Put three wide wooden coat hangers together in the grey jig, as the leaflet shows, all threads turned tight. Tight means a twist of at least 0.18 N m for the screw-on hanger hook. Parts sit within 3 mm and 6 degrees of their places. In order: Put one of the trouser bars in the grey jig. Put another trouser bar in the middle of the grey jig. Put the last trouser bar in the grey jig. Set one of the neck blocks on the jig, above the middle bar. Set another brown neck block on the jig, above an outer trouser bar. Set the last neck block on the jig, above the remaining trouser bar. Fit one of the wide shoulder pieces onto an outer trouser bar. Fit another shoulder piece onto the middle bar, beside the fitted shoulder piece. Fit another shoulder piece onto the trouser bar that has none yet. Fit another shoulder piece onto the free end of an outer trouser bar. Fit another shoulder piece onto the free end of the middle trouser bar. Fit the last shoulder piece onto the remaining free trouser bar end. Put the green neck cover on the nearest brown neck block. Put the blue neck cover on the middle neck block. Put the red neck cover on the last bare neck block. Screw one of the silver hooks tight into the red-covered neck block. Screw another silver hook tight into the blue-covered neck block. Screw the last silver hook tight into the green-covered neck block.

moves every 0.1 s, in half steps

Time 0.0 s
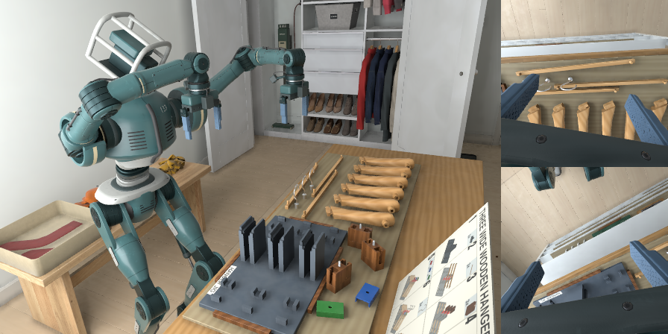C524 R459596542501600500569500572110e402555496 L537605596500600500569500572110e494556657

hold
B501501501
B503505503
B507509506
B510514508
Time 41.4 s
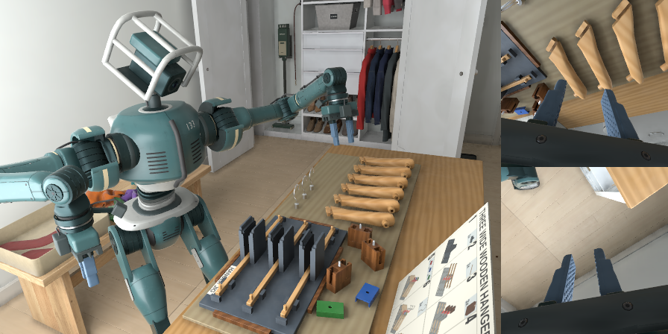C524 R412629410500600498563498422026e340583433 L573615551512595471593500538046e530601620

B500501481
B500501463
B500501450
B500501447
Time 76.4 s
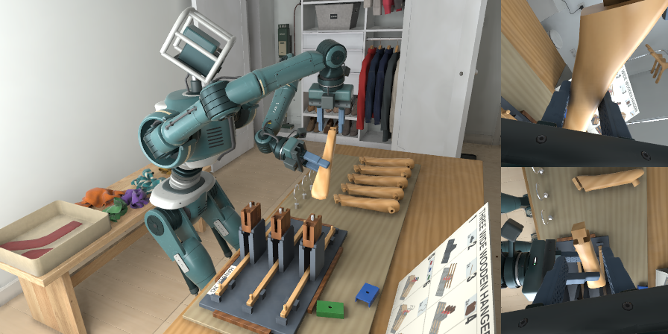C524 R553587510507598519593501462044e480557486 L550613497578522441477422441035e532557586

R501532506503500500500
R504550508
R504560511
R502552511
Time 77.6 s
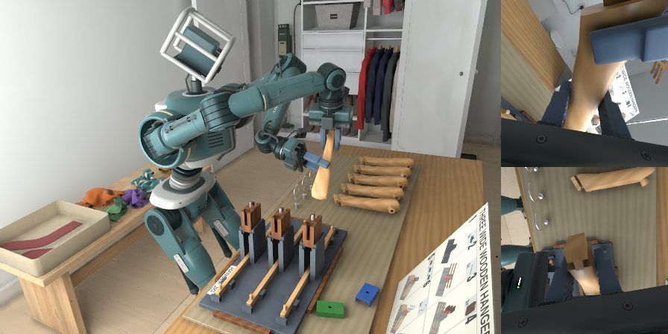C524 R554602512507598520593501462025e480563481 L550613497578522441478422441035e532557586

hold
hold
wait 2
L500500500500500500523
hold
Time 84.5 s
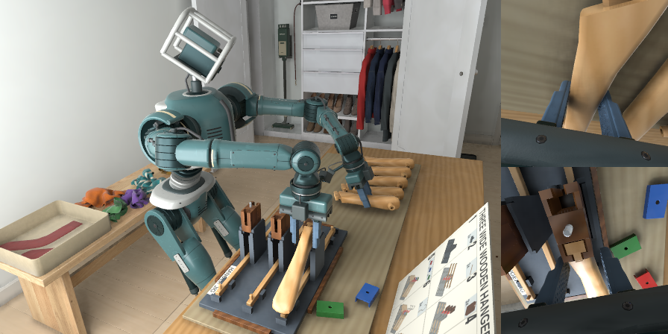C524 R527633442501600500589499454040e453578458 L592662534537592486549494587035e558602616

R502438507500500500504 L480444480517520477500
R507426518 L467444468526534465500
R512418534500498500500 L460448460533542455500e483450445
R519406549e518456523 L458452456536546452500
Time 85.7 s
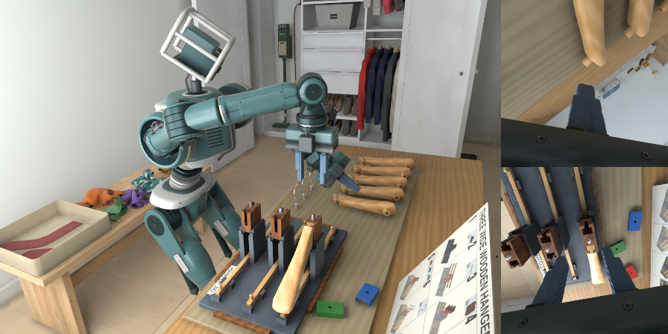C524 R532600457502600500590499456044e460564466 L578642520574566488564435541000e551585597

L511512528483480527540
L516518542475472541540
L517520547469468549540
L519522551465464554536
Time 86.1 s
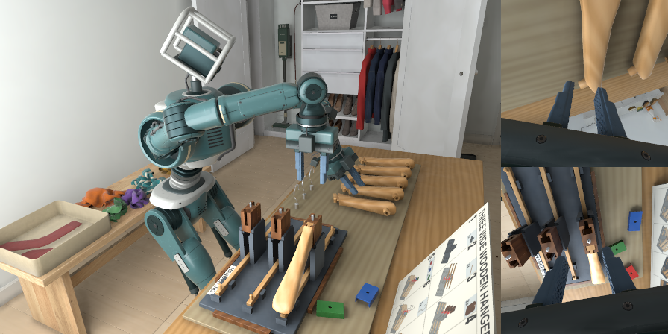C524 R532600457502600500590499456044e459564466 L581646529553584487568467566032e556589608

L520522550466462552500e520530577
L516524536476472539500e512524558
L507524520486484522500e505516534
L502516507e502514514
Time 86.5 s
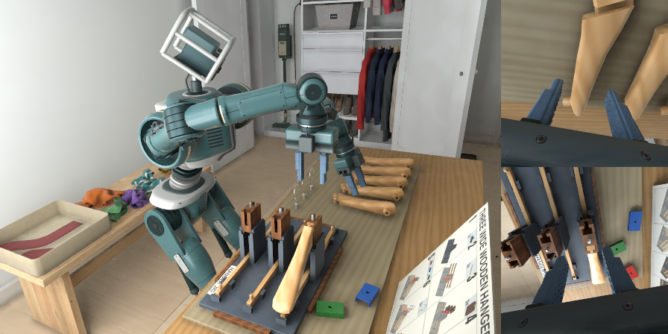C524 R532600457502600500590499456044e460564466 L584651536534592481559495581055e559595621

L502504501499498502500e500506503
Le500498497
hold
hold
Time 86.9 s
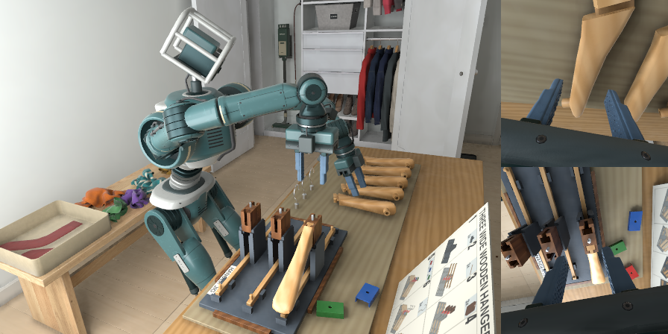C524 R532600457502600500590499456044e460564466 L584651536534592481559495581055e559595621

hold
hold
L504510498
L508522496
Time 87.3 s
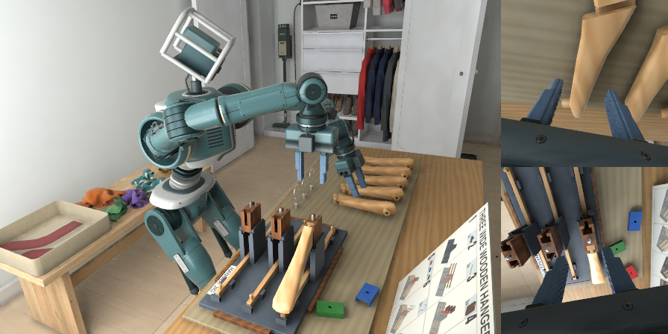C524 R532600457502600500590499456044e460564466 L584653535534592481559495581055e559596621

L515538493
L519548491499500502500
L517546490
L513538492
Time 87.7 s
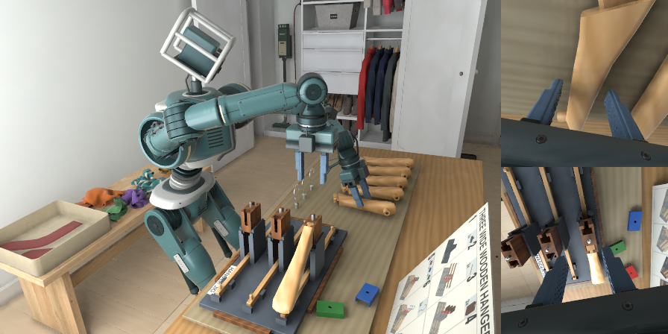C524 R532600457502600500590499456044e460564466 L588662534533592481559496581055e559601619

L509528494
L507522498
L504510498
L501504498
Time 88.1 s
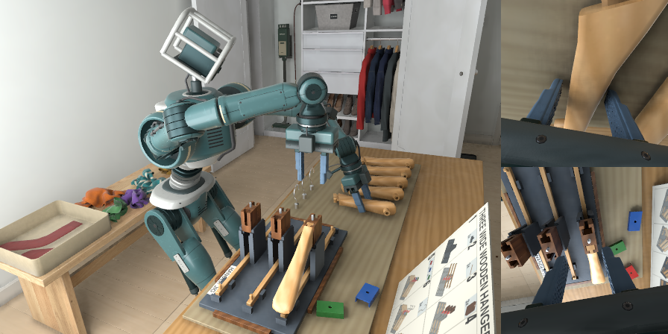C524 R532600457502600500590499456044e460564466 L589666533533592481559496581055e559603617

hold
L500500500500500500460
L500500500500500500460
L499500502500500500460
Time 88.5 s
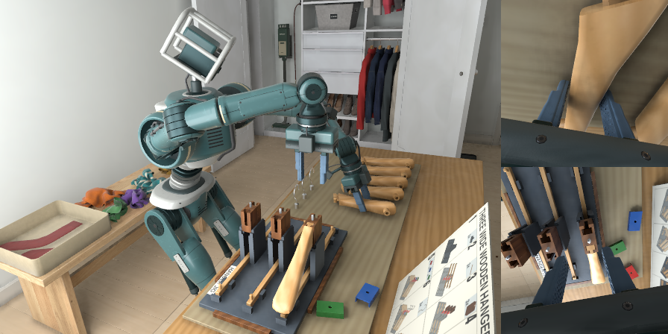C524 R532600457502600500590499456044e460564466 L589666533533592481559496581040e559603617

L500500500500500500460
hold
L500500500
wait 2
R504496515 L500486500
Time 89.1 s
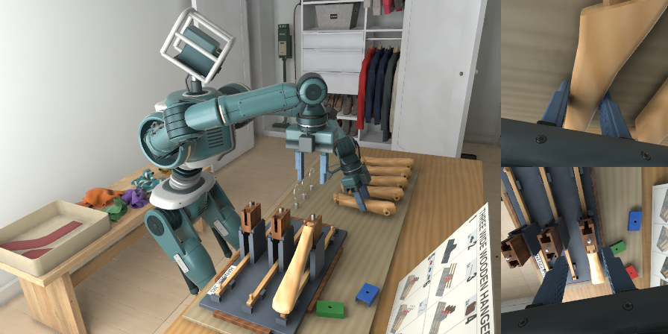C524 R532600457502600500590499456044e460564466 L589666533533592481559496581035e559603617

R511490536501498498500 L498470499501502498500
R523478567501496498500 L492452494507508490500e500466493
R531472590504496498500 L482444484514518481500e497456478
R532470598504496498500 L470442473524532468500e492454464
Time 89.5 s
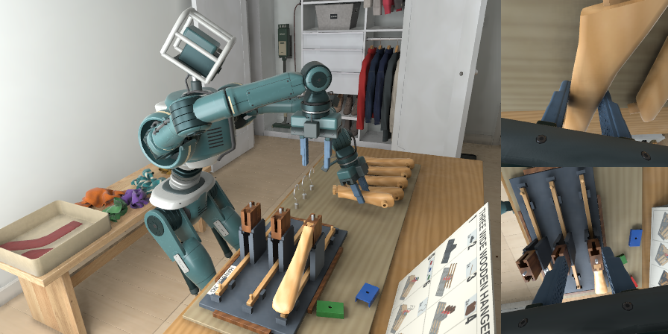C524 R538595473503600502591498458044e463561469 L586655531541590484566484574035e558597615

R531472593504496498500 L462446464530540455500e485452447
R527476582503496500500 L457448461532544449500
R525476573501496498500 L456446458532546449500
R528474583502496497500e531478535 L456446458534546451500
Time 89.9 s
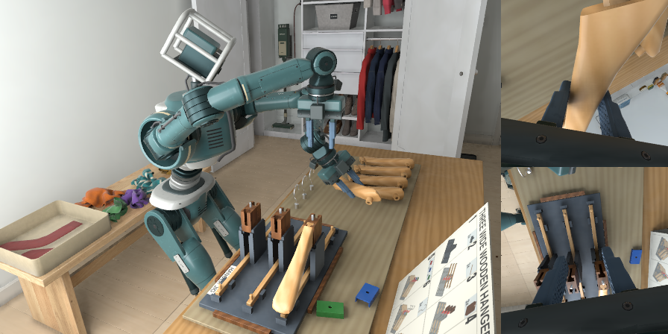C524 R544590490504600503592498461044e470558476 L577644522566573486572443541035e555587604

R534470599505496496500e538476546 L455446457534544451500
R532476598504496498500e539482548 L453446456534544451500
R528490583503496500500e532492544 L453446456533546452500
R518510550501496498500 L452446454533546452500
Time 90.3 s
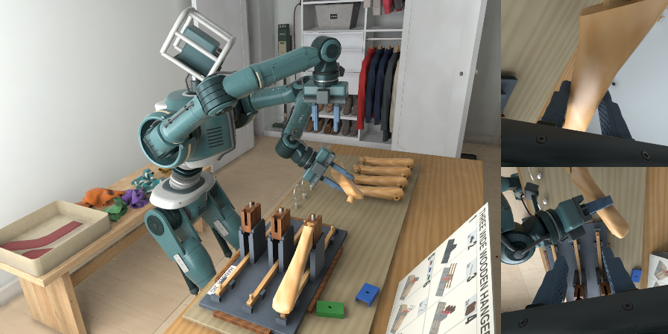C524 R550586510505600506593498463044e478554486 L567632512583550475552415500035e547577592

R507524520 L450446453534544451500
R502520501 L447446451534544451500
L447446451533546452500
L447446454533546452500e455448480
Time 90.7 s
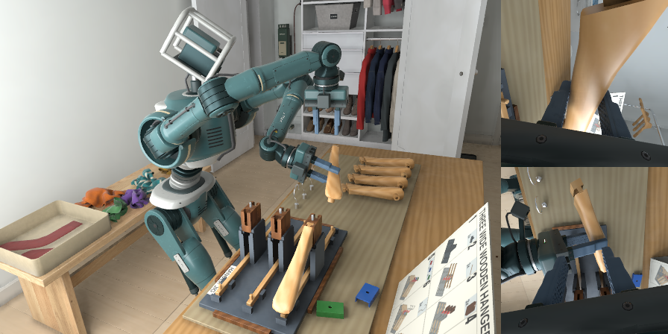C524 R551589510505600506593497464044e479555486 L556621502586527456512407466035e539568585

R499500502 L449448455530544453500
L457460464524534463500e476474492
L472474474518522476500e497496500
L487488488508512489500e505502504
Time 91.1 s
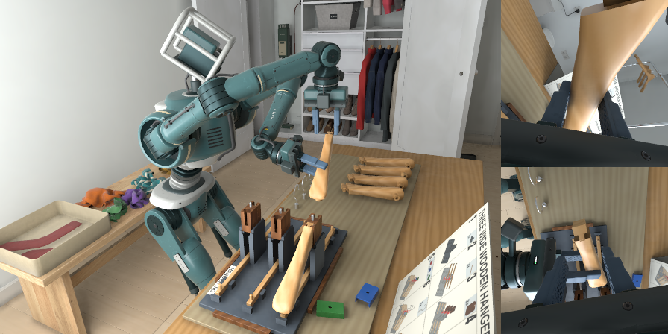C524 R550589511505600506593497464044e479555486 L548614495580516442482414452035e533562583

hold
hold
hold
R503516500503500500500
R504532501
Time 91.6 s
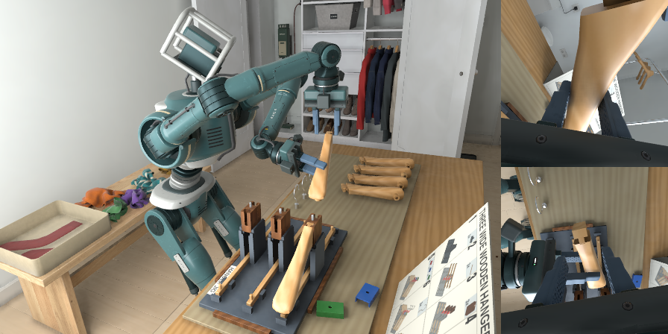C524 R551590511506600507593497464044e479556486 L548613495579516440480415452035e533562583

R504550501
R503558502
R502552504
R502536504
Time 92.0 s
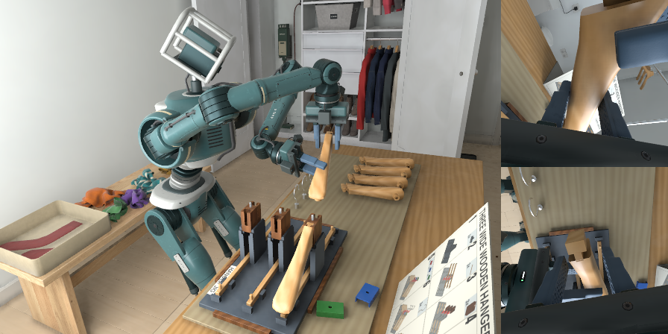C524 R552602511505600507593497464044e479560482 L548613495579516440480415452035e533562583

R500518503
hold
hold
R500498500500502500460
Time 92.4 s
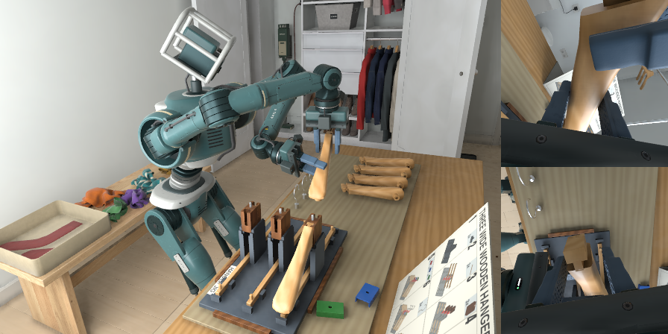C524 R552604511506600507593497464044e479561482 L548613495579516440480415452035e533562583

R500498500500502500460
R500500500500500500460
R500500500500500500465
hold
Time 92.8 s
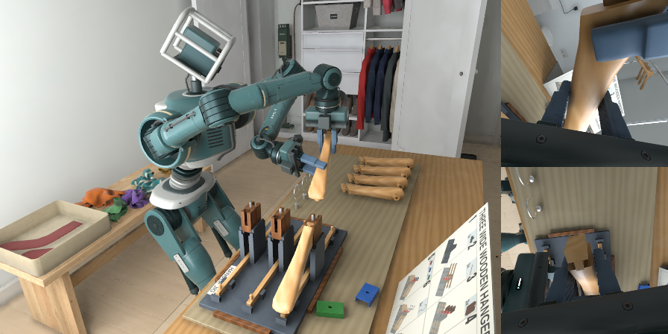C524 R552604511506600507593498463025e479561482 L548613495579516440480415452035e533562583

hold
R500500500
hold
hold
L500500500500500500523
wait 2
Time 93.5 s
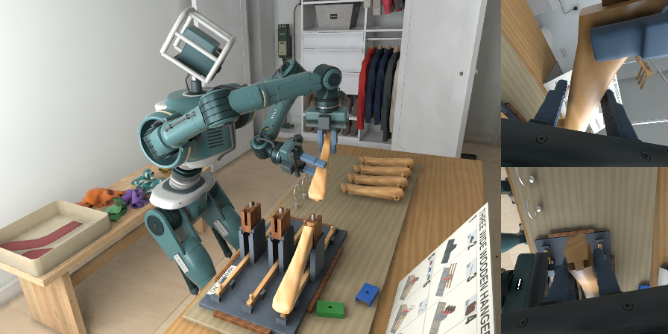C524 R552604511506600507593497463024e479561482 L548613495579515440480415452049e533562583

hold
hold
hold
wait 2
L488496509
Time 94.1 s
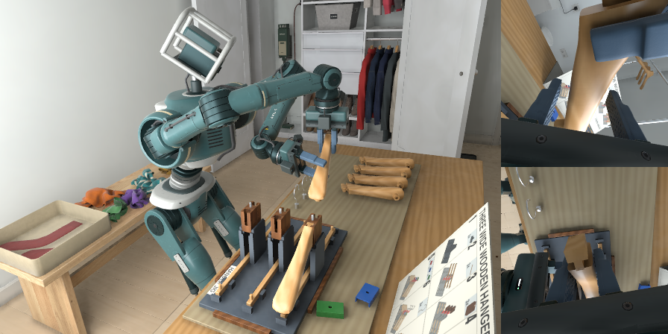C524 R552604511506600507593497463024e479561482 L548613495579516440480415452058e533562583

L473494520
L454492536
R500498497 L449492549498496503496
R498494486 L484506558485480517500
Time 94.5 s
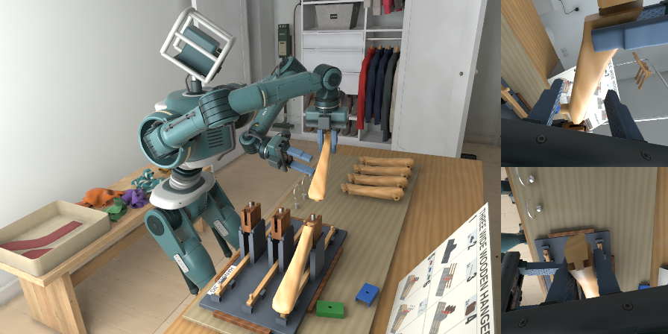C524 R552604511506600508593497463024e479561482 L539612502579516441481414452054e533559584

R494486468 L533526567473464533500e533524519
R488476442 L565540567466456542500
R479466417 L575542567464452546500
R464460404e458490469 L576544566463450547500
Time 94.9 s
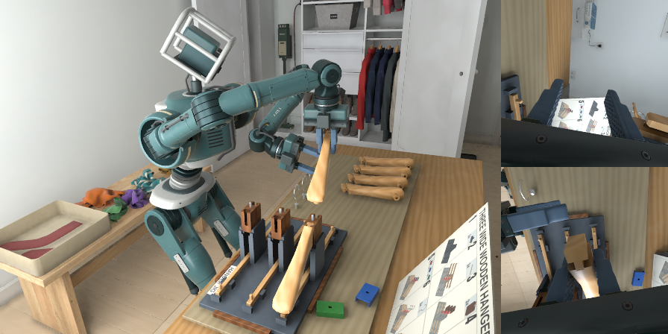C524 R548598497506600508593497463024e475561478 L552620518588531464525406478054e542567590

R448460402499502502500e448486466 L576546566463450547500
R432466407495504504500 L573546566463452547500
R423474416495506504500 L571546565463452547500e544542572
R428484429495506504500 L571546562466452547500
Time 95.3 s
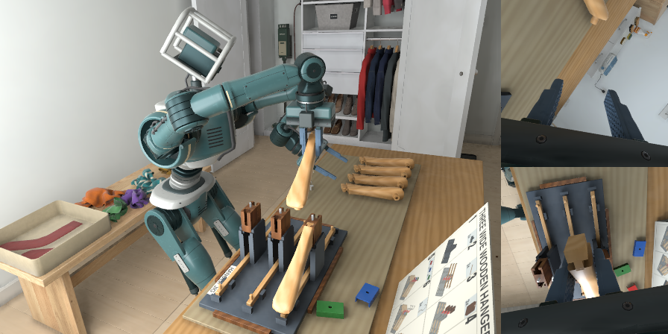C524 R533592477505600505592498460024e461559469 L568630532582555484557420518054e553578604

R440492441 L569544561466452547500
R446506445498504503500 L569544561463452547500
R446520445498504503500 L568544560463452547500
R443550443495504504500 L566544559464452546500
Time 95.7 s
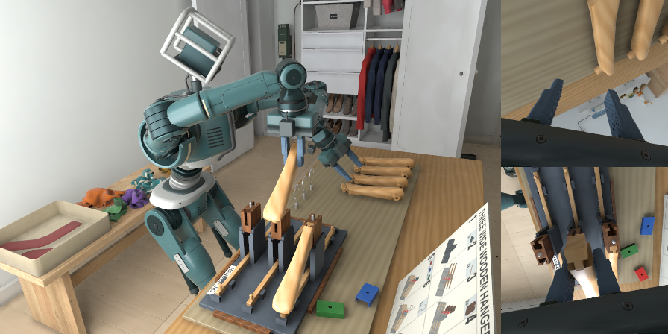C524 R523593467503600504591498458024e450562463 L581638544565575492566449555054e559588622

R444576444495504504500e439536468 L566544556464452546500e507536575
R448592446498506503500e440540471 L565542553464454546500e502532568
R451594452498506503500 L559538548466458542500
R460586463 L538534533477472528500
